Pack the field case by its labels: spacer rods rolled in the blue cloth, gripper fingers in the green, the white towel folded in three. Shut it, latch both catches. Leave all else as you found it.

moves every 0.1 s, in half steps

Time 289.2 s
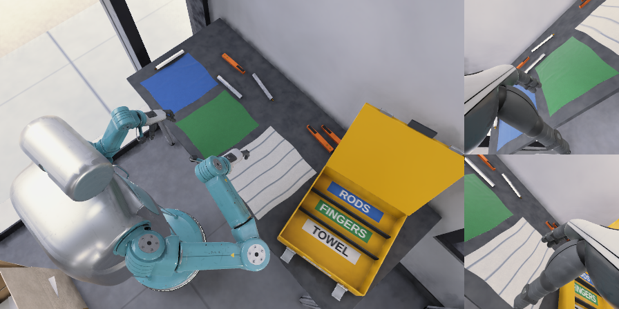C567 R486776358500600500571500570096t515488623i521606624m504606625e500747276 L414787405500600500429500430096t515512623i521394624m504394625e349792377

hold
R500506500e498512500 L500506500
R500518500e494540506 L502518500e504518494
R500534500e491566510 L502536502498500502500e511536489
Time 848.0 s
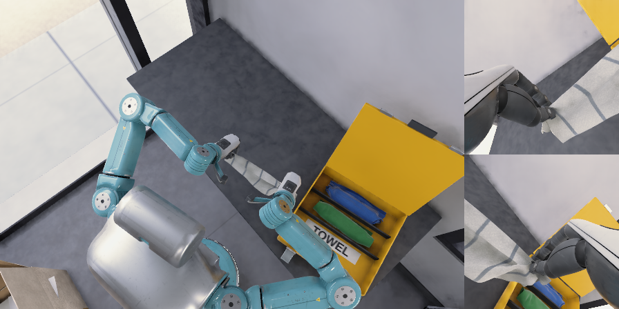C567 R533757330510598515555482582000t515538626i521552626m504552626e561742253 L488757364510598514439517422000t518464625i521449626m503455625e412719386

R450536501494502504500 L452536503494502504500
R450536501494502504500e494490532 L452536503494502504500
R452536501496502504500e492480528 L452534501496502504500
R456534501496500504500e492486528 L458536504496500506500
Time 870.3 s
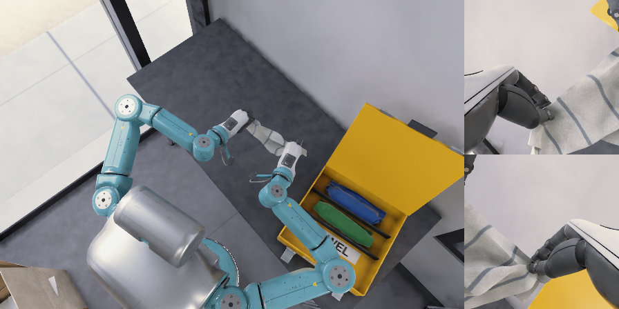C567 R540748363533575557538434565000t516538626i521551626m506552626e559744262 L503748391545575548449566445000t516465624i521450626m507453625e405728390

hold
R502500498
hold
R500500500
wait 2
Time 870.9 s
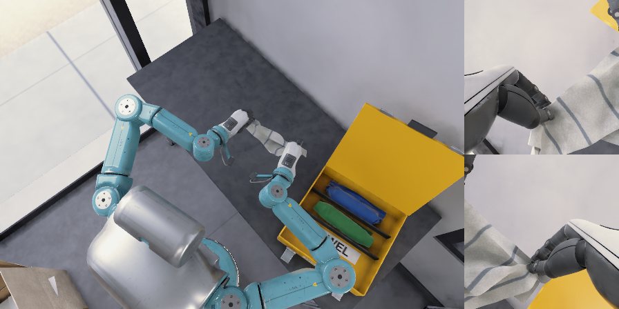C567 R540748363533575557538434565000t516538626i521551626m506552626e559744262 L503748391545575548449566445000t516465624i521450626m507453625e405728390

hold
hold
R500460502494500502500 L502460502496500506500
R498444500488500505500 L500444500491500510500
R492548494486500507500e500508502 L494548494489500511500e502510500
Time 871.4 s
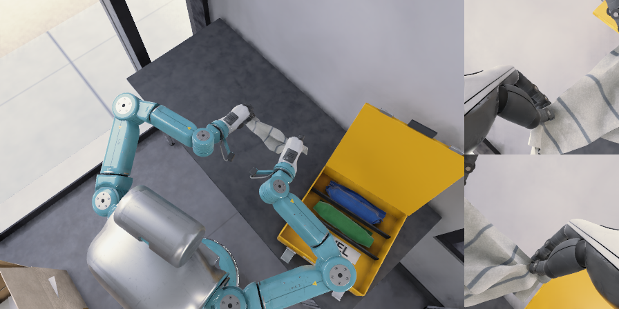C567 R540743363531579553540438568000t516538626i521551626m506552626e558739264 L503742390542579545446562443000t516465624i521450626m507453625e405724390

R492646492490500507500e505562488 L492646492491500510500e505562510
R506530506504500498500e502516496 L508530508502500496500e500516502
R513372519515500491500e495450514 L515374519513500487500e494448492
R496462498504500498500e498484504 L498462498504500498500e498484496
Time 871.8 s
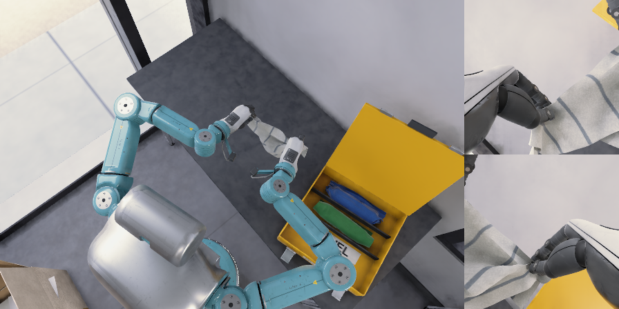C567 R541742364533577555539436566000t516538626i521551626m506552625e559740264 L504742392544576547448565444000t516465624i521450626m507453625e405725390

R485624481488500507500e503552488 L485624481489500511500e505552510
R504540502496500502500e502516496 L504540502496500502500e502516504
R513380519512500493500e497448510 L513380517511500491500e494450492
R496464498504500498500e500484502 L496464496504500498500e496484496
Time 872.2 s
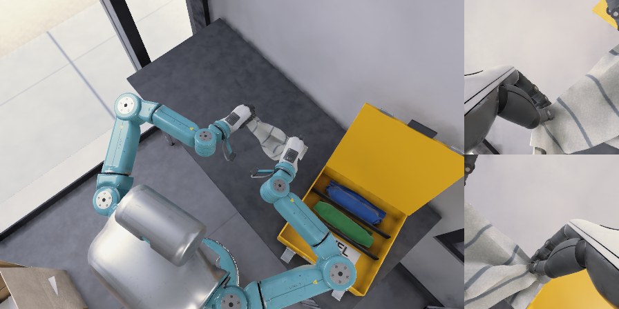C567 R541744365533577555539436566000t516538626i521551626m506552625e559740264 L505745392543577547447563444000t516465624i521450626m507453625e405725390

R485624479488500507500e503554488 L485624481489500509500e505552510
R504542500496500504500e502518496 L504542502496500502500e500518504
R515370519512500493500e495444512 L515370519511500489500e493446488
R500396502515500491500 L500396502513500489500
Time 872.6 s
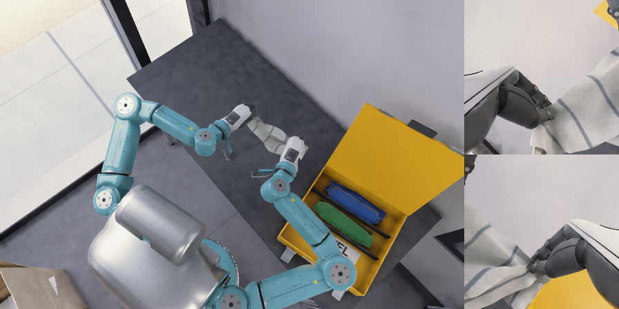C567 R541739364534575556539434565000t516538626i521551626m506551625e558740264 L504739392545575548449566445000t516465624i521450626m507453625e405725390

R489526487 L491526487
R500568496 L498568496
R502530500 L500530500
hold
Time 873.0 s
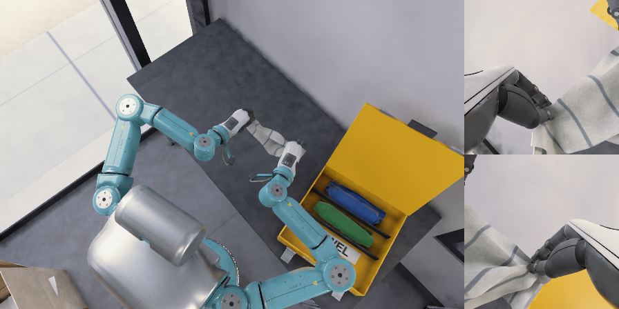C567 R540748363534575557538434564000t516538626i521551626m506551625e559744263 L503748391545575549449566445000t516465624i521450626m507453625e405728390

R496500498
R502504502
L502504502
hold
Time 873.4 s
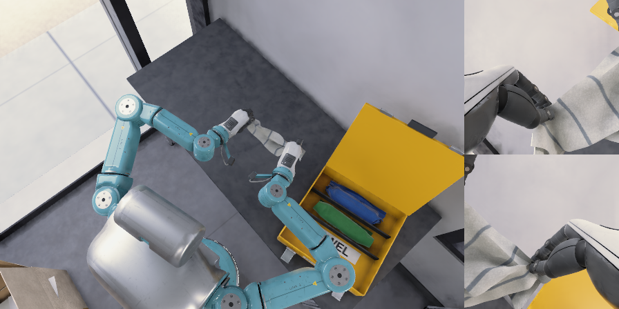C567 R540748363534575557538434565000t516538626i521551626m506551625e559744263 L503748391545575549449566445000t516465624i521450626m507453625e405728390

hold
hold
R500500500
hold
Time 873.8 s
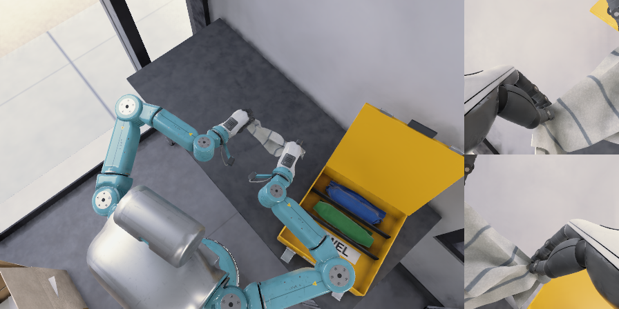C567 R540748363534575557538434565000t516538626i521551626m506551625e559744263 L503748391545575549449566445000t516465624i521450626m507453625e405728390

hold
hold
hold
hold
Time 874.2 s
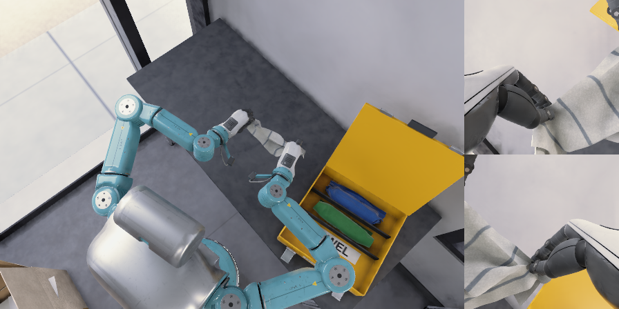C567 R540748363534575557538434565000t516538626i521551626m506551625e559744263 L503748391545575549449566445000t516465624i521450626m507453625e405728390

hold
hold
hold
hold
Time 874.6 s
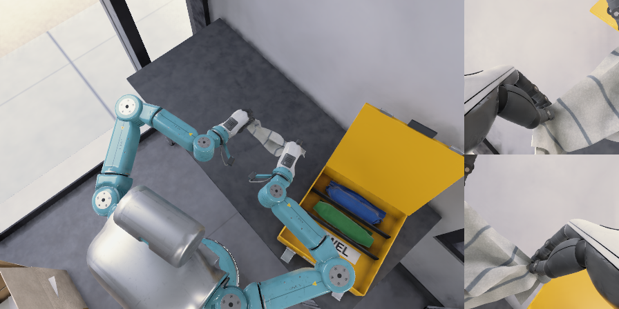C567 R540748363534575557538434565000t516538626i521551626m506551625e559744263 L503748391545575549449566445000t516465624i521450626m507453625e405728390

hold
hold
hold
hold
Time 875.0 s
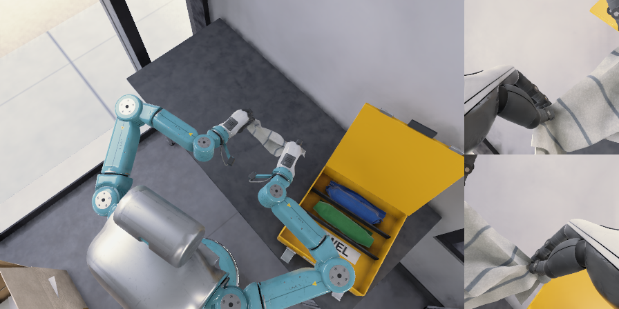C567 R540748363534575557538434565000t516538626i521551626m506551625e559744263 L503748391545575549449566445000t516465624i521450626m507453625e405728390

hold
hold
hold
hold
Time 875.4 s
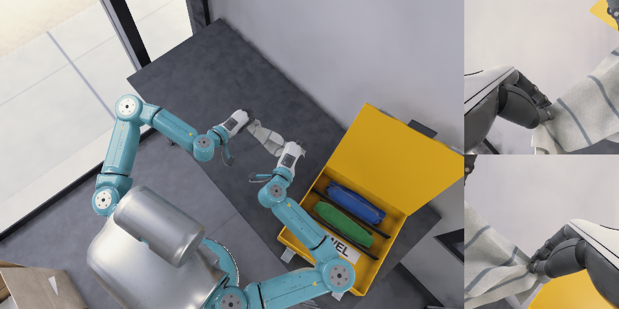C567 R540748363534575557538434565000t516538626i521551626m506551625e559744263 L503748391545575549449566445000t516465624i521450626m507453625e405728390

hold
hold
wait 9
R488502493494498504500 L488502493496500504500
R475504485488498507500 L477504485489502509500
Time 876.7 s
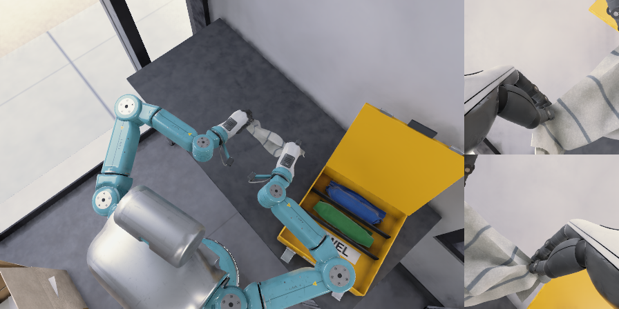C567 R539749362533576556539435566000t516538626i521551626m506551625e559743263 L502749390544576548448565445000t516465624i521450626m507453625e404728391

R461506474481498509500 L463506474485502515500e478484501
R454510467477498513500e495474514 L452510467481502519500e474478496
R450512465473498514500e493472518 L448512465479502521500e470480500
R448512465473498514500e491476521 L448512465477502521500e472484498
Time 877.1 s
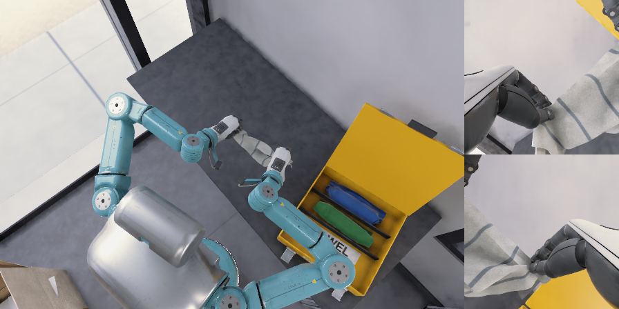C567 R528751354523588541543453577000t515538626i521551626m506551625e558739265 L491751382533588534438547437000t516465624i521450626m507453625e399724390

R450518467475498515500e491484521 L450516467479502521500
R454524469477498513500e493492520 L454522467481502519500
R458532469479498511500e491496519 L460532470481502517500
R462540472479500511500 L462540472483500515500
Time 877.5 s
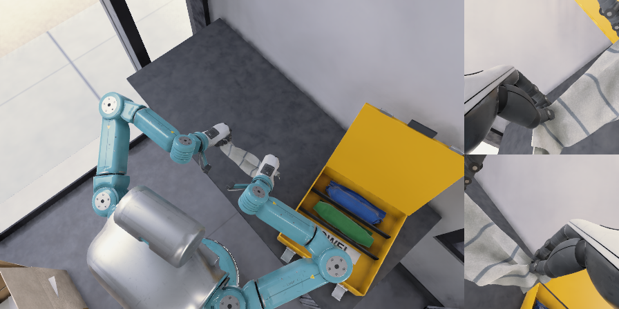C567 R518757347515595526546470584000t515538626i521551626m506552625e556737270 L481757375521596521432530433000t516464624i521450626m507453625e394723390

R464546472481500509500 L464546472487500513500
R465548474483500509500 L466548472487500513500
R465548474485500509500 L465548474487500513500
R467548476485500509500 L469548478487500513500
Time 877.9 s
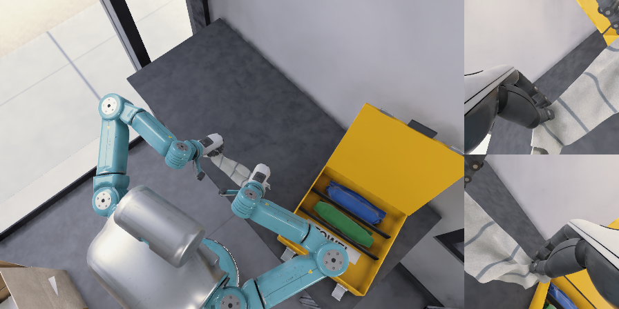C567 R510768341508599515547483586000t515538626i521551626m506552625e555740273 L473768369512599512430517430000t516464624i521450626m507453625e392727391

R477550487486500507500 L479550487489500511500
R490550501488500505500 L490552499491500510500
R505552516490500505500 L505552516492500508500e496520504
R516552529494500504500 L516552529494500506500e502522502
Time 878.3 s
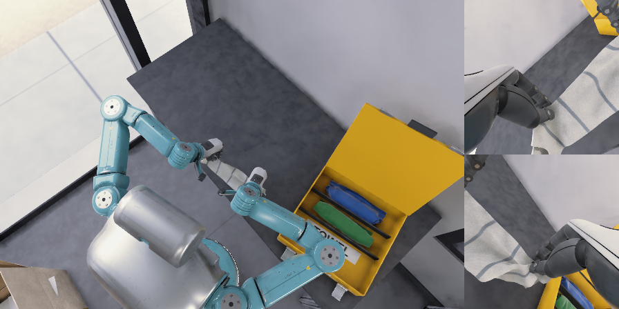C567 R508779342504600506548493587000t515539626i521551626m506552625e554746275 L471779370505600505429507430000t516464624i521450626m507453625e391731392

R522552535496500504500 L522552533496500504500
R524552537496500504500 L524554535496500504500
R526554538496500502500e498520500 L526552538496500504500
R524552535496500502500 L526552538496500504500
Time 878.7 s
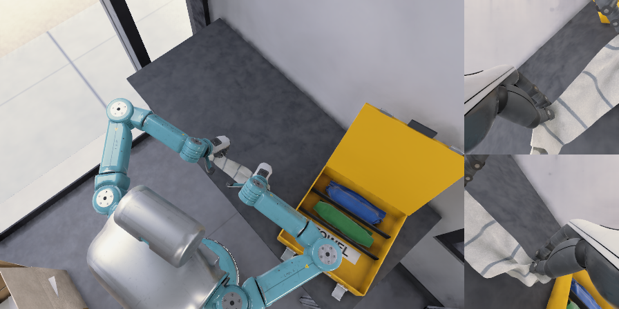C567 R514791350502600503548497588000t515539626i521551626m506552625e554751275 L477791377502600502429502429000t516464624i521450626m507453625e393738393

R524550535496500502500 L526550538
R528550538496500502500 L526550538498500502500
R532546540498500502500 L530546538498500502500
R536542538 L536542538
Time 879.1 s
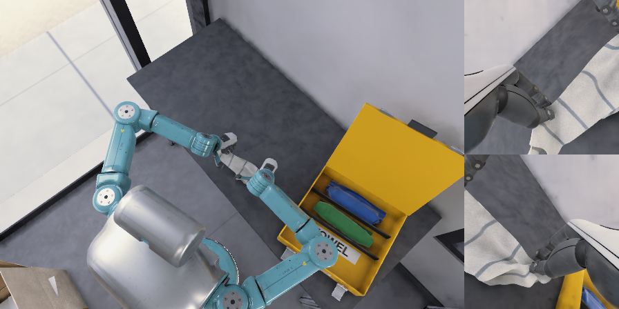C567 R519800357500600500548500588000t515539626i521551626m506552625e552756277 L482800385500600500429500429000t516464624i521450626m507453625e396744393

R540538538 L538538540e526514498
R540536540 L540536540
R540536540 L542534541
R542536541 L542536541
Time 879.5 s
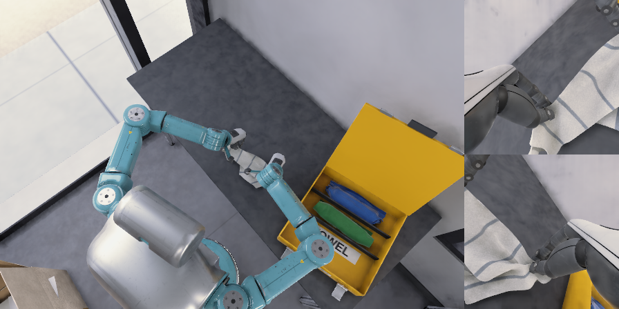C567 R529809367500600500548500588000t515539626i521551626m506552625e550760279 L492809394499600500429499429000t516464624i521450626m507453625e403747392

R544534539e491508514 L542534539
R544534537e489506513 L544534535
R548534533e489508513 L548534533
R551534527 L552534529
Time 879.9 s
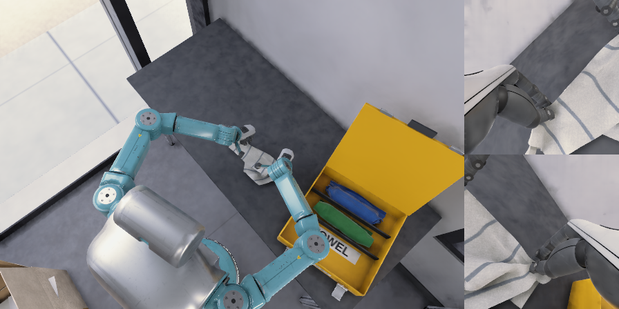C567 R537816373500600500548500588000t515539626i521551626m506552625e548761282 L501816401500600500429500429000t516464624i521450626m507453625e412752390

R555532525 L553534525
R553532525 L553532523
R545534519 L545532519
R537532514 L537532512
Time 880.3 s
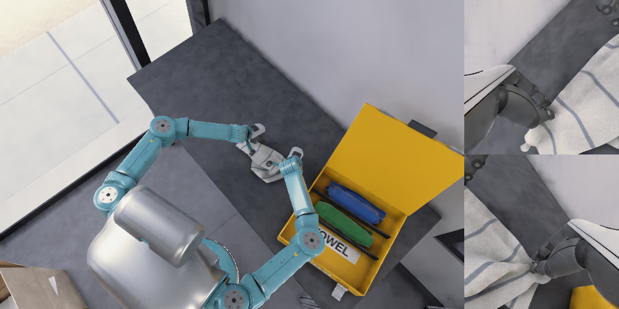C567 R549824379500600500548500588000t515539626i521551626m506552625e545764285 L512824406499600500429499429000t516464624i521450626m507453625e423757385

R525524510 L528526508
R516518505 L518520505
R508512502 L508510502
hold
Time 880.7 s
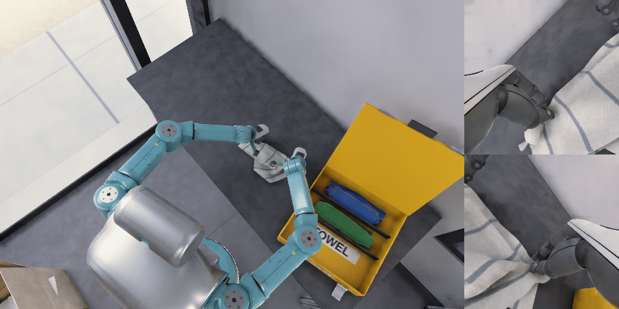C567 R553828380500600500548500588000t515539626i521551626m506552625e543766286 L516827407500600500429500429000t516464624i521450626m507453625e428760382

hold
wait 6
R502500502 Lt502473488i498518491m498509495
Lt501487495i499505497m498498498
R500500500 Lt499502499i500489500m497486500
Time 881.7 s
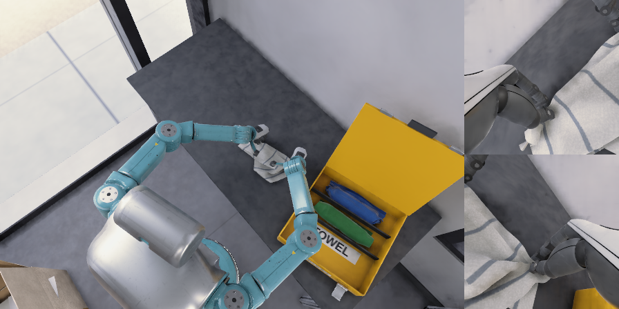C567 R553828380500600500548500588000t515539626i521551626m506552625e543766286 L516827407500600500429500429000t517464624i521449626m507452625e428760382

Lt499509500i501485500m498484500
Lt499512501i500484499m498483500
Lt499508501i500491500m499491500
Li499497500
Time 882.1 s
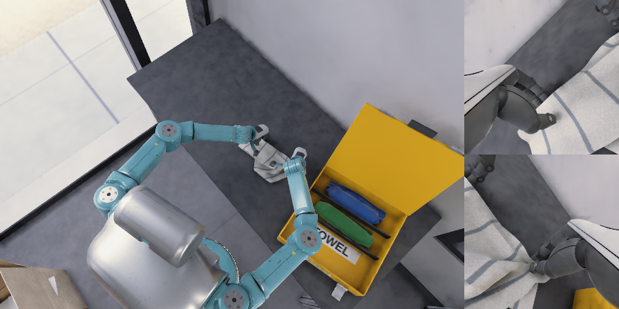C567 R553828380500600500548500588000t515539626i521551626m506552625e543766286 L516828407500600500429500429024t515473624i521433625m504434625e428760382

hold
Li500501500
Lm500501501
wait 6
L500490502e502486502
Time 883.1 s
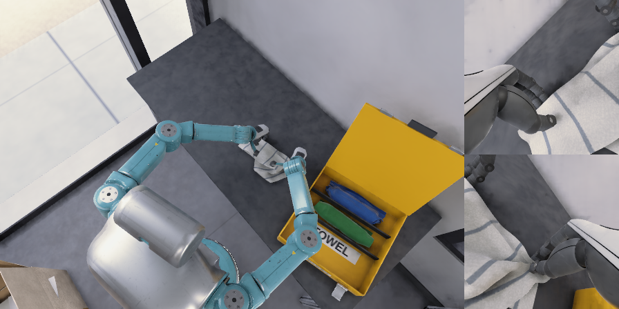C567 R553828380500600500548500588000t515539626i521551626m506552625e543766286 L516828407500600500429500429024t515473624i521434625m504434626e428760382

L500476502
L498462500
L494460494
L487462485
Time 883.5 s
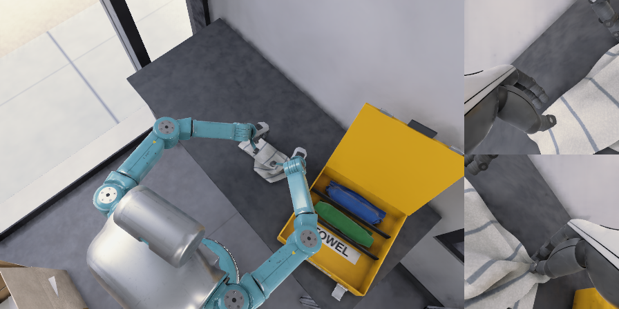C567 R553828380500600500548500588000t515539626i521551626m506552625e543766286 L515821407500600500429500429024t515473624i521434625m504434626e426755383

L480472473
L476478465
L472482458
L471486456
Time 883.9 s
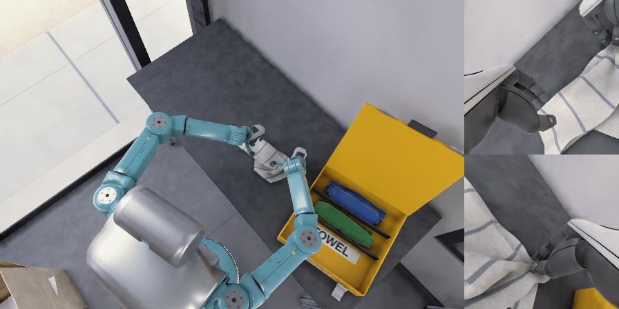C567 R553828380500600500548500588000t515539626i521551626m506552625e543766286 L510815400500600500429501429024t515473624i521434625m504434626e420752387

L470486458e477486511
L474488460e481484509
L478490467
L481492475498500502500
